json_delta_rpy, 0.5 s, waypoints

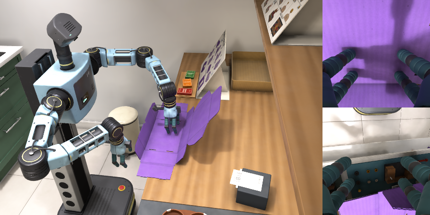R 340 -216 897, 1 26 -97, 3 97 26, 68, tips 18 -42 131, 19 42 131, -19 42 131, -19 -42 131. L 524 43 879, 8 0 -100, 3 100 0, 56, tips 19 37 131, 19 -36 131, -19 -36 131, -19 36 131. Base. Camera 736 -1126 1838, -18 80 -58, 98 18 -6

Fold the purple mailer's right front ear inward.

{"right": {"position": {"x": 1.9, "y": 1.1, "z": -2.1}, "rotation": {"roll": -0.1, "pitch": -0.1, "yaw": 0.0}, "thumb": {"thumb_x": 0.0, "thumb_y": 0.6, "thumb_z": 0.6}, "index": {"index_x": 0.0, "index_y": -0.5, "index_z": 0.0}, "middle": {"middle_x": 0.0, "middle_y": -0.2, "middle_z": -0.2}, "ring": {"ring_x": 0.0, "ring_y": -0.2, "ring_z": 0.0}}, "left": {"position": {"x": -0.3, "y": 0.6, "z": -8.9}, "rotation": {"roll": -0.1, "pitch": -0.4, "yaw": 0.0}, "grip": 0.57, "thumb": {"thumb_x": 0.2, "thumb_y": 1.4, "thumb_z": 0.0}, "index": {"index_x": 0.0, "index_y": -5.0, "index_z": 1.0}, "middle": {"middle_x": 0.0, "middle_y": -0.6, "middle_z": 0.1}, "ring": {"ring_x": 0.0, "ring_y": -0.5, "ring_z": 0.2}}, "base": {"forward": -0.1, "left": 0.0, "turn_left": 0.0}}
